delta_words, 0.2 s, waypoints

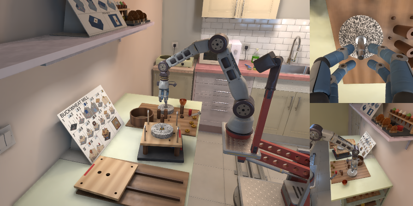R 73 644 1420, 0 100 0, -25 0 -97, 24, tips 19 -20 147, 18 20 147, -18 20 146, -18 -20 146. Base. Camera 746, 1 43 90, 100 -1 0

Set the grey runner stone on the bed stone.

R down 25 tipaway 0t500500500i500500499m500499500r500501500 B500500500
